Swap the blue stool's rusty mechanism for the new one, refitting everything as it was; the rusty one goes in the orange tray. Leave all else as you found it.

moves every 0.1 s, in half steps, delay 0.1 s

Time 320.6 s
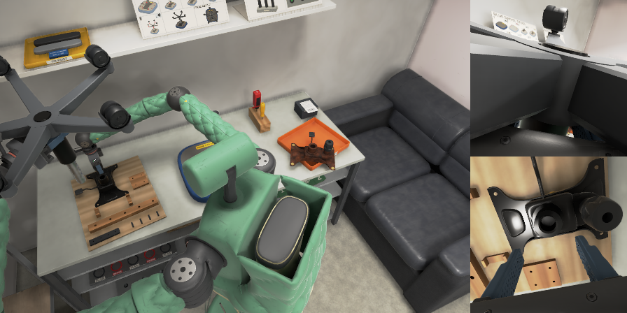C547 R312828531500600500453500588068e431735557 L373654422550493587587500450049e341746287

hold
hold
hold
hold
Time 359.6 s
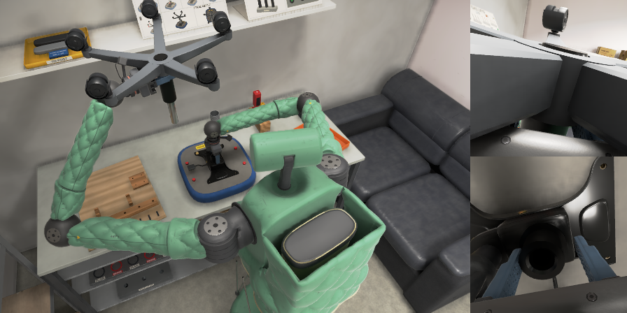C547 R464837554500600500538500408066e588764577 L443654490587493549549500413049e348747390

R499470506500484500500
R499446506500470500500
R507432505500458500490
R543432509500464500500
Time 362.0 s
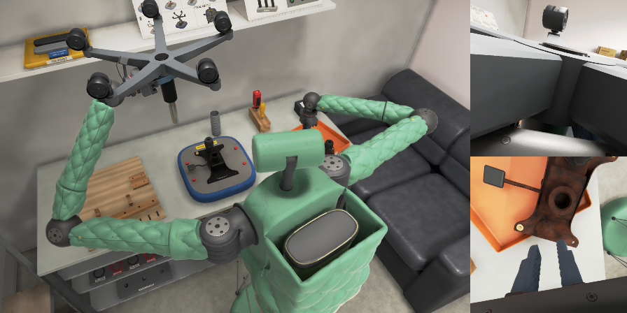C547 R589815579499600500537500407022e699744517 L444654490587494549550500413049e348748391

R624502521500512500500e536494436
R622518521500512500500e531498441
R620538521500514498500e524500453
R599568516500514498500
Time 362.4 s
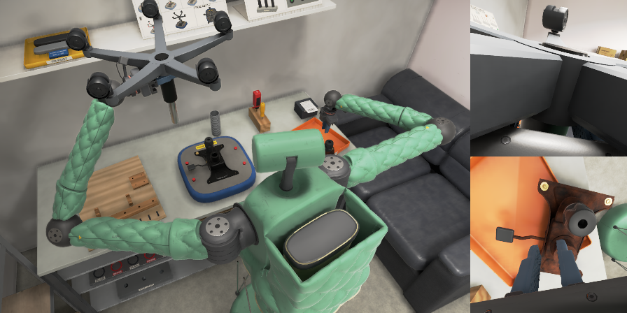C547 R620818585499600499528500404022e709742499 L444654490587493549549500413049e348748391

R575592511502514500500
R546600506502512500500
R526600501500512498500
R508574499500508498500
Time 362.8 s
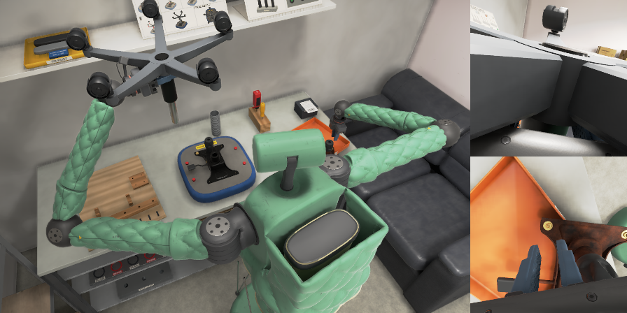C547 R634838588499600500518500402022e711741495 L444654490587494549549500413049e348748391

R502546498e491512527
R500520496
hold
hold
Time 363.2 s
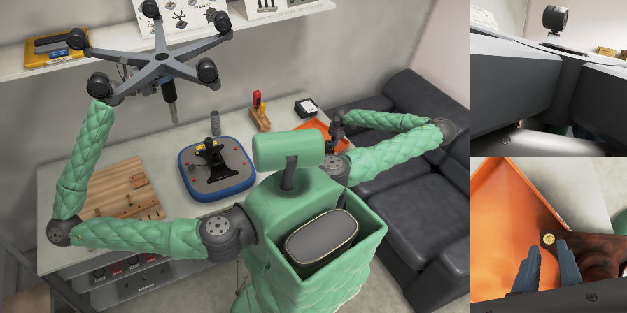C547 R635848588500600499516499401022e709742498 L444654490587494549549500413049e348748391

hold
hold
hold
R498496498
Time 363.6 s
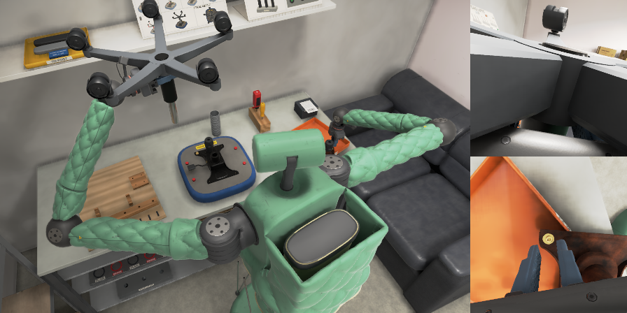C547 R635848588500600500516500401022e709742498 L444654490587494549550500413049e348748391

R497496496
hold
hold
hold
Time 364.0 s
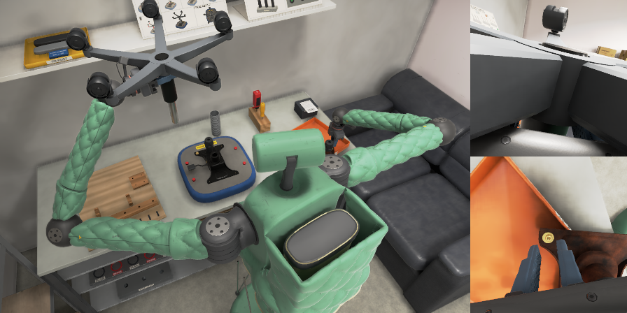C547 R635848588500600500516500401022e709742498 L444654490587494549549500413049e348748391

hold
R500510498
R500524498
R500532498
R500532498
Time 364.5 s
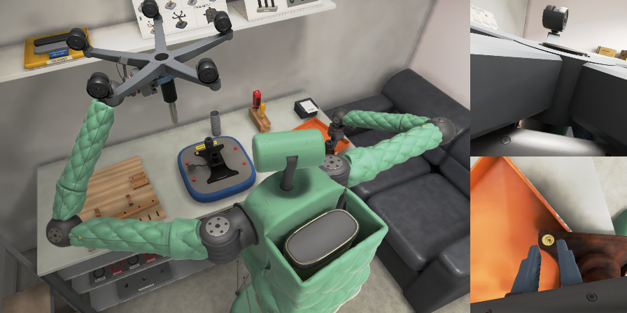C547 R635851588500600499516499401022e709742500 L444654490587494549550500413049e348748391

R500526496
R500516496
R500504496
hold
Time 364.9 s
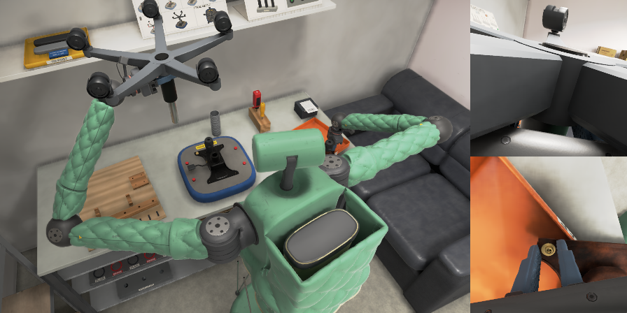C547 R635857588500600499516499401022e707742502 L444654490587494549549500413049e348748391

R500498498500502500492
hold
R500498498500500500500
hold
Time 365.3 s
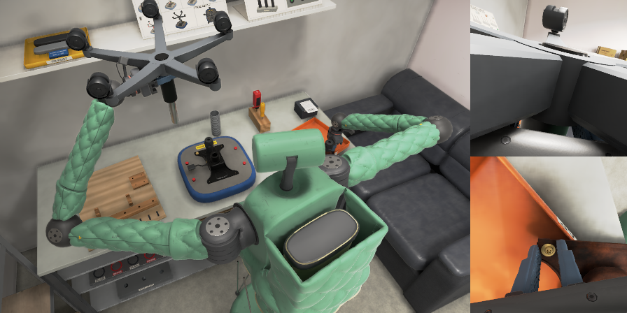C547 R635857588500600500515500401016e707742502 L444654490587494549550500413049e348748391

hold
hold
R500478498
R500454498
R500420498500496500500
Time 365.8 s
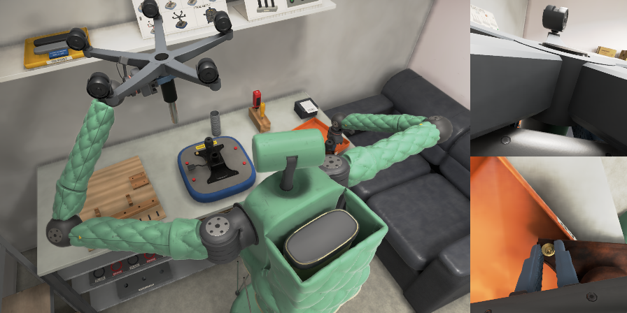C547 R635856588500600500515500401016e707742502 L444654490587494549550500413049e348748391

R499394496500492500500e513498473
R497374496500484500500e514500469
R489374493500476500500e508502481
R458388483500468500500
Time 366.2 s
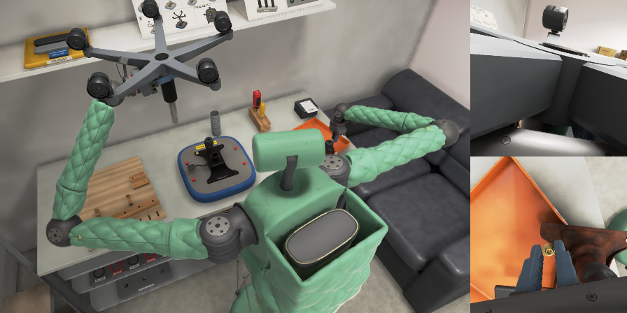C547 R635836588500600500521500402016e711741494 L444654490587494549550500413049e348748391

R421416470500466500500
R394452463500468500500
R380482457500470500500
R373496452500470500500
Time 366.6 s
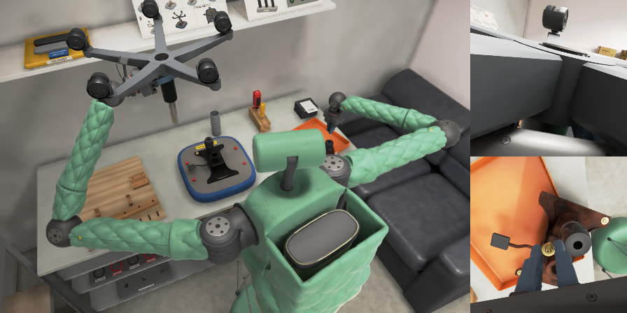C547 R620818583500600500543500410016e710741496 L444654490587494549550500413049e348748391

R375496450500472500500
R373496450498472502500
R373496450498472502500
R373496452500472500500
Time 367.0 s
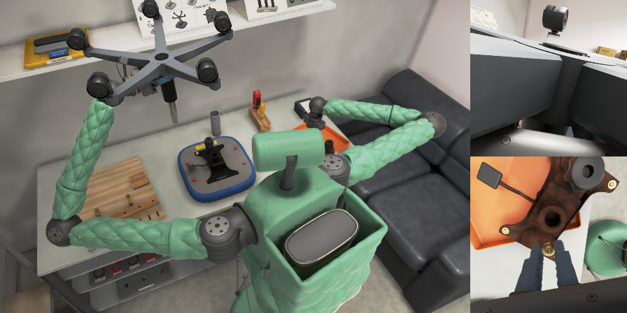C547 R594818573500600500561500421016e702742511 L444654490587494549549500413049e348747391

R375496452500472500500
R377496455500472502500e416516607
R379496453500472502500
R375494452500472500500
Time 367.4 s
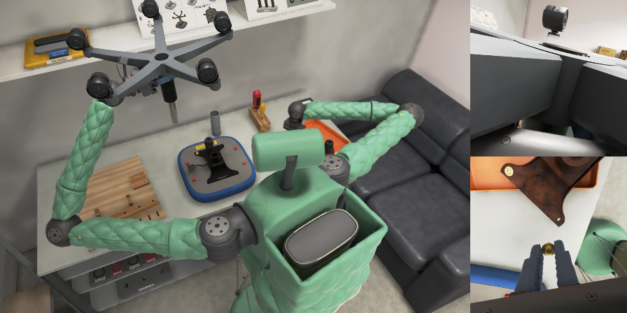C547 R566818564500600499576499436016e688746532 L444654490587494549549500413049e348747391

R375498450500472500500
R375496452500472502500e373512599
R377496454500472502500
R377496455500472502500
